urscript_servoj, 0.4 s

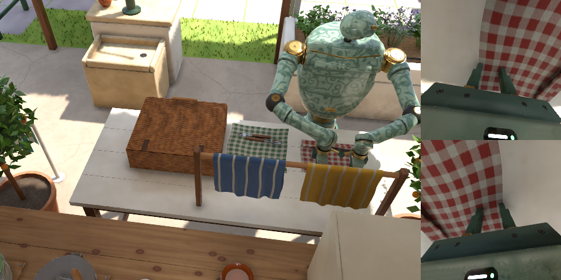R joints 81 19 -86 78 -137 103 118, 533 -78 15, 0 1 -100, 100 0 0, 36. L joints 81 18 -86 77 107 -103 1, 535 80 15, 0 -1 -100, -100 0 0, 36. Torso joints 311. Base. Camera 1772 -420 1474, -68 -10 -73, -14 99 0
servoj([1.4184, 0.3230, -1.4960, 1.3652, -2.3961, 1.7922, 2.0544]) # right
rq_move(172) # right
servoj([1.4200, 0.3216, -1.4946, 1.3517, 1.8699, -1.7954, 0.0175]) # left
rq_move(172) # left
set_torso([0.311])
set_base([0.000, 0.000, 0.0000])

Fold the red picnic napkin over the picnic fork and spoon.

servoj([1.4099, 0.3194, -1.4968, 1.3539, -2.3978, 1.7826, 2.0524]) # right
servoj([1.4102, 0.3171, -1.4943, 1.3396, 1.8579, -1.7863, 0.0068]) # left
set_base([0.000, 0.000, -0.0004])
